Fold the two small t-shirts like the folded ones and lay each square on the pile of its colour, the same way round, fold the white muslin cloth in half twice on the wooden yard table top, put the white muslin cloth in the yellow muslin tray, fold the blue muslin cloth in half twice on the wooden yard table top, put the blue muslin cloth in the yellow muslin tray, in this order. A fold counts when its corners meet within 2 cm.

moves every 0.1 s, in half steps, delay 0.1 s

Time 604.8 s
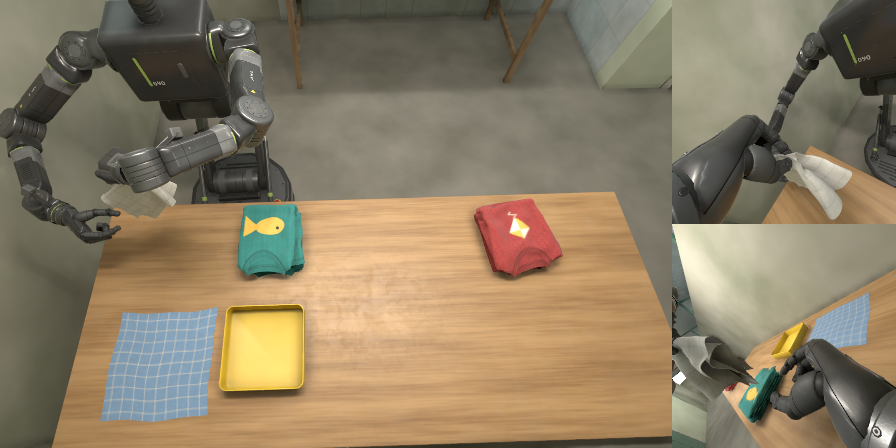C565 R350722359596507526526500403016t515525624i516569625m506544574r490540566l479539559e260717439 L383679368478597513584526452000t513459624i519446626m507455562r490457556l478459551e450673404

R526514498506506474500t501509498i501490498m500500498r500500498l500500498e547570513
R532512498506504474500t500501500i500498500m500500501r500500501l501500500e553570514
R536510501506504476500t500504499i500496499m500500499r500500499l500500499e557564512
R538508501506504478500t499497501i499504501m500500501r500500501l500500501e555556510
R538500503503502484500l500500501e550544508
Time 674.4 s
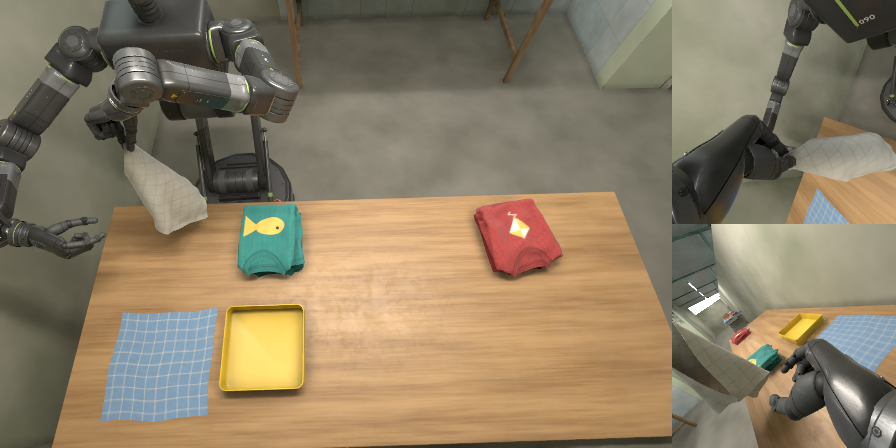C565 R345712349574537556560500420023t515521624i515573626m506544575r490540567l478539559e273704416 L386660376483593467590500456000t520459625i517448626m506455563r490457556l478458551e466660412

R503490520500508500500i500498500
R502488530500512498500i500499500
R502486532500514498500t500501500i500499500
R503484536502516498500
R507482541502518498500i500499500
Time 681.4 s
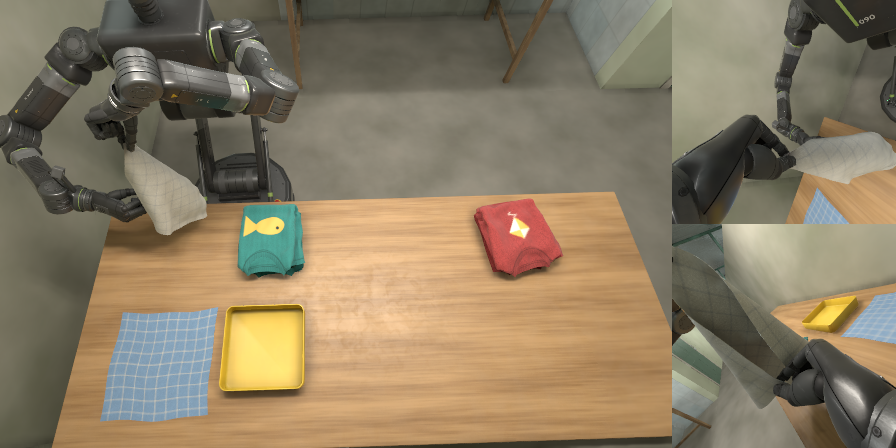C565 R372716378575531559562500421000t515538626i517552626m506544575r490540566l478539559e267709424 L386660376483593467590500456000t520459625i517448626m506455563r490457556l478458551e466660412

Rt501514495i502487495m500500497r500501498l501500499
Rt502521491i503479491r500500497l501500497
Rt503523490i504478490m500500497r500500497
Rm500500497r500500497l501501497
Rm500500497r500500497
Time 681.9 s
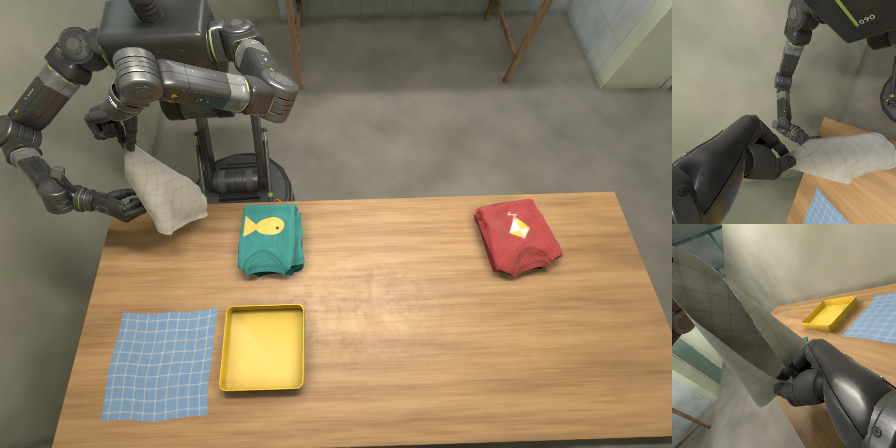C565 R372716378575531559562500421000t515538625i517551626m506544571r490540563l479539556e267709424 L386660376483593467590500456000t520459625i517448626m506455563r490457556l478458551e466660412

Rm500500497r500500497l501501498
Rm500500497r500500497l500500498
Rm500500497l500500498
Rm500500497r500501497l500500498
Rm500500497l500501498
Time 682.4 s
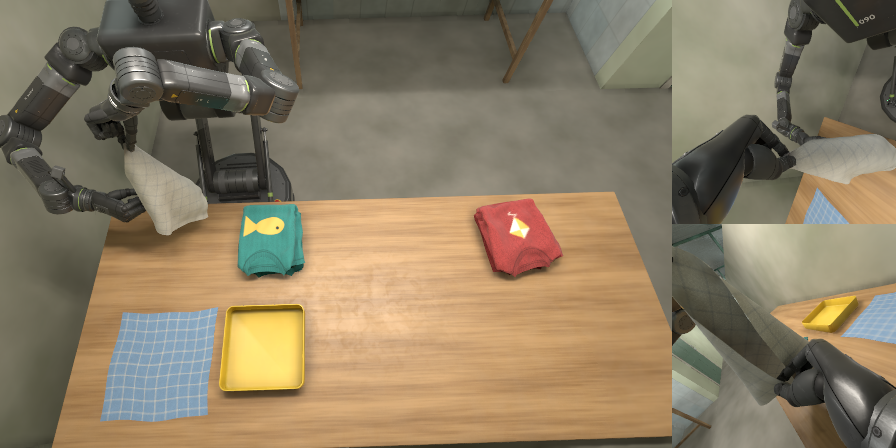C565 R372716378575531559562500421000t514538625i517551626m506544566r490540559l479540553e267709424 L386660376483593467590500456000t520459625i517448626m506455563r490457556l478458551e466660412

Rm500500497
Rm500501498r500501499l500501499
Rl500501499
Rr499501499
Rr499501499
L502498502t499474488i505526487
R496492506498502504500r500501500 L502498496500494500500t499475488i505525488
R491486509495504508500 L505498490502488500500t498476489i504524489
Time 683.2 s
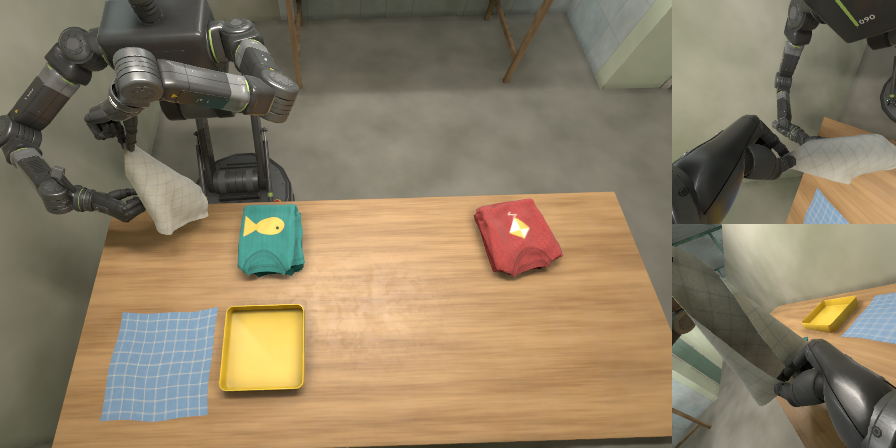C565 R372716378575531559562500421000t514538625i517551626m506545563r490542556l478542551e267709424 L386660376483593467590500456000t520459625i517448626m506455563r490457556l478458551e466660412

R487484511493504508500 L505498488502486500500t498477490
R487484509491506507500 L505500488502484498500i504523489
R487484509493506510500 L505500486500484498500
R489482511493506510500 L505500486502484500500i504523490
R489482509493508510500 L507502486502484500500t498478491
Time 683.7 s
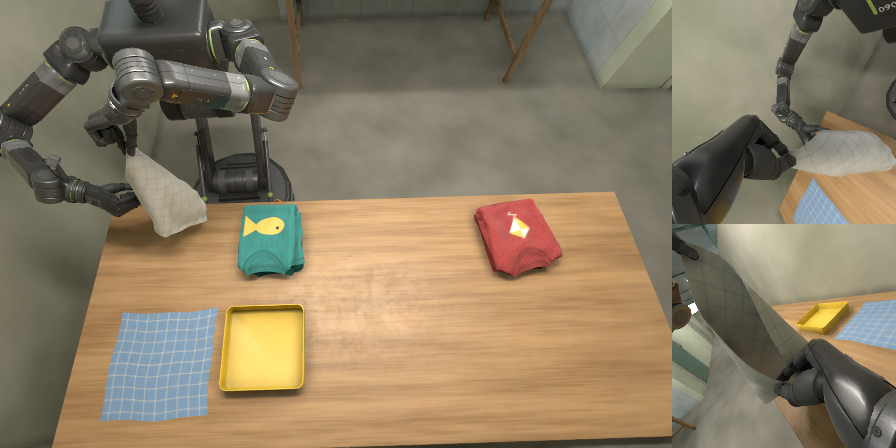C565 R369713380575539553558500419000t514538625i517551626m506545563r490543556l478542551e262704427 L387660373488593466595500468000t520458625i517448626m506455563r490457556l478458551e466659412

R489484509493508510500 L507502486502484498500i504522490
R489482509493508512500 L505502484502482498500i504522490
R489480511493508514500 L503502482502482500500
R491480511493510514500 L505504480502482500500
R491480509491512513500 L505504480502480500500
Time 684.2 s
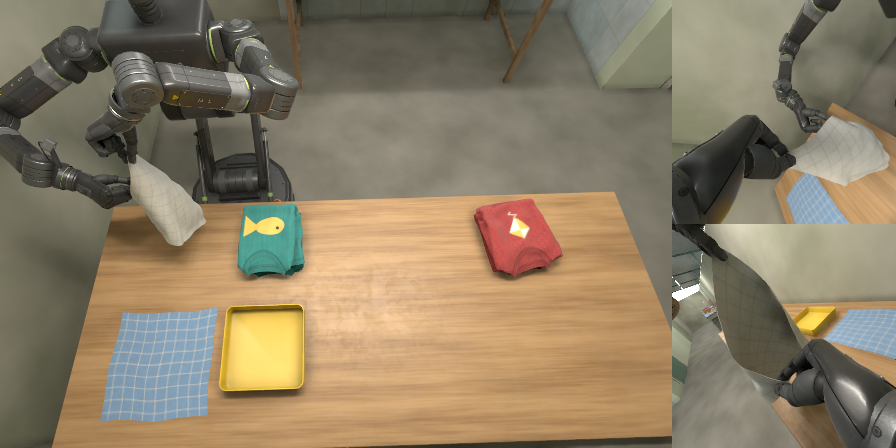C565 R366709382574549545552500415000t514538625i517551626m506545563r490543556l478542551e257697430 L389661368494594467599500483000t520458625i517448626m506455563r490457556l478458551e467658412

R493478508491512513500e485460509 L505504480504480500500
R495478508493512514500e490462505 L506506478504480500500
R497478508493514516500 L508508475504478500500
R499478508493514518500 L508510473504476500500
R499476508493516520500 L508514473504476500500e500494502
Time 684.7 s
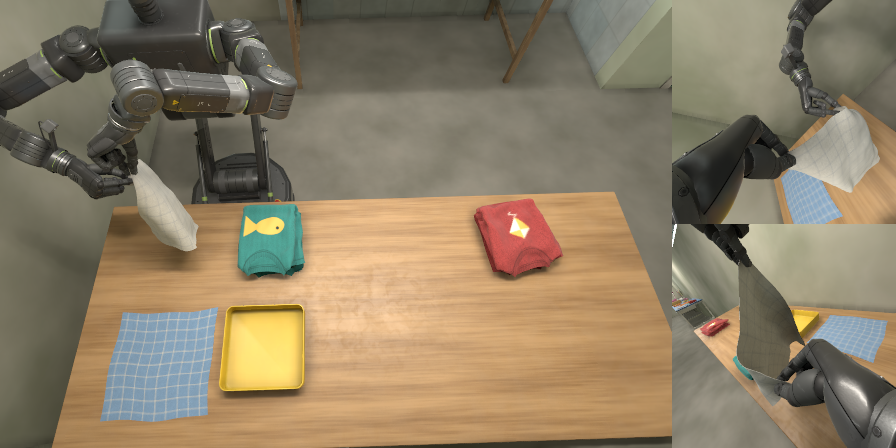C565 R364705383572561533542500409000t514539625i517551626m506545563r490543556l478542551e254688432 L390664361500596470600500502000t520458625i517448626m506455563r490457556l478458551e466658412

R499476508493518520500 L508516471504476500500
R499476508493520520500 L508516471504476500500
R501476508493520520500 L506518470504476500500
R502476506495520520500 L506520470504476500500
R502476506497520520500 L506520472504478502500
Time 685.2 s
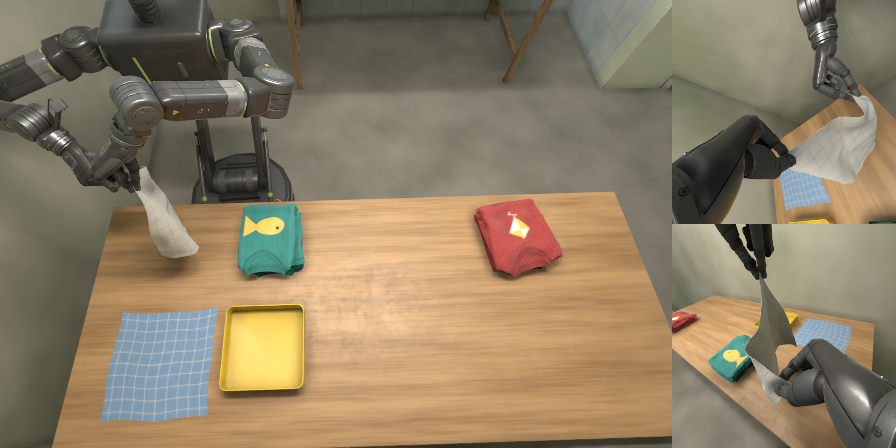C565 R363700384564575517526500403000t514539625i517551626m506545563r490543556l478542551e255680430 L391668353506597476597500524000t520457625i517448626m506455563r490457556l478458551e465657412

R502478504497522518500 L506520474504480502500
R502480506497522516500 L506518478504480502500
R502480506497522514500 L505516480504482502500t497479491
R502480504499522512500 L505516482504484502500
R502480504499522510500 L503516484504484502500
